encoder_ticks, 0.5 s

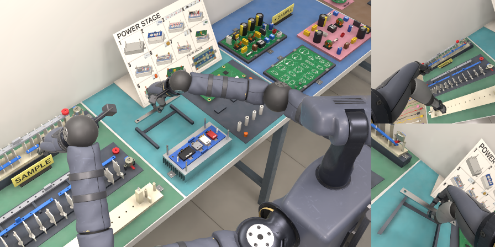R joints 77 4 -72 51 43 -67 46, 736 -10 81, 1 0 -100, 100 4 1, 1, tips 15 35 124, 16 59 125, 6 44 67, -10 40 59, -21 39 54. L joints 98 67 -59 93 74 -97 30, 540 421 352, 0 0 -100, -99 -17 0, 96, tips 15 12 123, 21 -106 124, 4 -106 125, -13 -107 122, -28 -104 102. Torso joints 628. Base. Camera -208 688 1333, 49 -44 -75, -65 -76 1
2926,2096,1226,2626,2542,1289,2573,1,15,35,124,16,59,125,6,44,67,-10,40,59,-21,39,54,3164,2808,1373,3112,2890,944,2394,96,15,12,123,21,-106,124,4,-106,125,-13,-107,122,-28,-104,102,628,0,0,2048

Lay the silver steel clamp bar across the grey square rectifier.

2905,2241,1221,3032,2524,1093,2753,0,16,47,120,18,48,121,6,45,63,-10,42,56,-21,41,51,3163,2809,1373,3113,2890,945,2394,96,15,12,123,21,-106,124,4,-106,125,-13,-107,122,-28,-104,102,629,0,0,2048
